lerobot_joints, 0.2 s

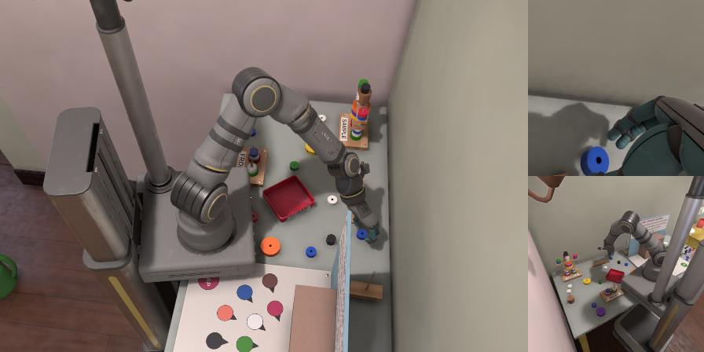R joints -49 41 -39 116 -29 26 106, 471 4 791, 0 0 -100, 50 -87 0, 37, tips 12 14 105, 17 64 106, 3 65 105. Torso joints 508. Base. Camera 163 -596 1961, 4 56 -83, 100 -8 -1
{"j1.pos": -49.0, "j2.pos": 40.9, "j3.pos": -38.6, "j4.pos": 116.2, "j5.pos": -29.4, "j6.pos": 25.5, "j7.pos": 105.7, "grip.pos": 46, "thumb_x.pos": 12.4, "thumb_y.pos": 14.3, "thumb_z.pos": 104.7, "index_x.pos": 17.4, "index_y.pos": 64.2, "index_z.pos": 105.8, "middle_x.pos": 3.3, "middle_y.pos": 64.6, "middle_z.pos": 105.5, "t1.pos": 508.1, "forward.pos": 0.0, "left.pos": 0.0, "turn_left.pos": 0.0}

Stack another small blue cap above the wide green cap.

{"j1.pos": -48.6, "j2.pos": 44.4, "j3.pos": -37.9, "j4.pos": 115.3, "j5.pos": -28.6, "j6.pos": 23.7, "j7.pos": 107.4, "grip.pos": 33, "thumb_x.pos": 12.4, "thumb_y.pos": 20.0, "thumb_z.pos": 104.7, "index_x.pos": 17.4, "index_y.pos": 57.8, "index_z.pos": 105.8, "middle_x.pos": 3.2, "middle_y.pos": 60.2, "middle_z.pos": 105.5, "t1.pos": 508.2, "forward.pos": -0.1, "left.pos": 0.0, "turn_left.pos": 0.0}
